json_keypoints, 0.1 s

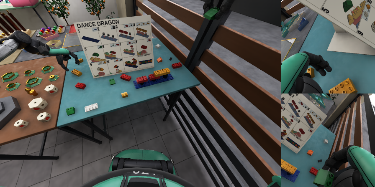R 540 -202 1134, 1 0 -100, 94 34 1, 26, tips 15 25 124, 23 66 125, 6 66 125, -10 43 56, -22 42 51. L 622 464 848, 0 -1 -100, -90 43 -1, 59, tips 15 -10 125, 23 -84 126, 6 -83 125, -10 -40 66, -21 -39 59. Base. Head 3 44. Camera 158 3 1225, 58 4 -82, 5 -100 -1
{"right": {"points": [539.6, -202.8, 1253.9, 518.7, -210.0, 1133.7, 561.8, -194.5, 1134.0], "thumb": [15.3, 25.3, 124.3], "index": [23.5, 65.9, 125.4], "middle": [5.6, 66.1, 125.1], "ring": [-10.0, 43.3, 55.6], "little": [-21.9, 41.6, 50.7]}, "left": {"points": [621.1, 465.2, 967.9, 585.9, 481.5, 847.6, 657.1, 447.4, 848.1], "thumb": [15.4, -9.6, 124.6], "index": [23.4, -83.8, 125.9], "middle": [5.9, -83.3, 125.4], "ring": [-10.2, -40.1, 65.7], "little": [-21.2, -38.9, 59.4]}, "base": [0.0, 0.0, 0.000], "head": [0.052, 0.767]}

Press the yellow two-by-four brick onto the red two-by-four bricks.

{"right": {"points": [544.3, -201.3, 1252.0, 529.8, -206.1, 1132.0, 558.7, -195.7, 1132.0], "thumb": [17.7, 53.4, 115.1], "index": [21.7, 51.2, 121.2], "middle": [5.3, 53.2, 120.1], "ring": [-10.1, 43.6, 55.5], "little": [-21.1, 40.8, 51.4]}, "left": {"points": [624.6, 466.5, 964.7, 588.8, 482.6, 844.6, 660.2, 448.5, 844.8], "thumb": [15.4, -9.7, 124.6], "index": [23.4, -84.0, 125.9], "middle": [5.9, -83.5, 125.4], "ring": [-10.3, -40.0, 65.7], "little": [-20.8, -38.9, 59.5]}, "base": [-9.1, -3.1, 0.000]}
